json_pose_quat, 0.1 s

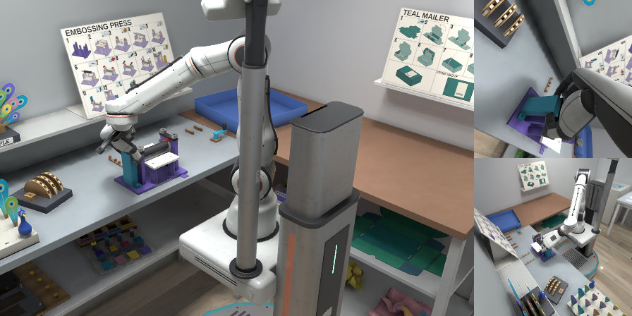R 518 96 109, 0 -49 -87, 100 -2 2, 27, tips 23 34 157, 23 100 160, 9 64 89, -14 61 80, -31 59 72. Base. Camera -752 971 889, 60 -66 -46, -73 -68 2
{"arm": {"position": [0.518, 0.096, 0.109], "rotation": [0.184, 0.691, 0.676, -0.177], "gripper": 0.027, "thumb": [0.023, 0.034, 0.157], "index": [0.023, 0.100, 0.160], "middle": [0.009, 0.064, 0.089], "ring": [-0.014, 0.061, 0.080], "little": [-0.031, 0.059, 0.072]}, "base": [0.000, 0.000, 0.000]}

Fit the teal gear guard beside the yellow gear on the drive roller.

{"arm": {"position": [0.518, 0.096, 0.106], "rotation": [0.201, 0.687, 0.672, -0.190], "gripper": 0.012, "thumb": [0.024, 0.044, 0.154], "index": [0.024, 0.091, 0.157], "little": [-0.030, 0.059, 0.073]}}
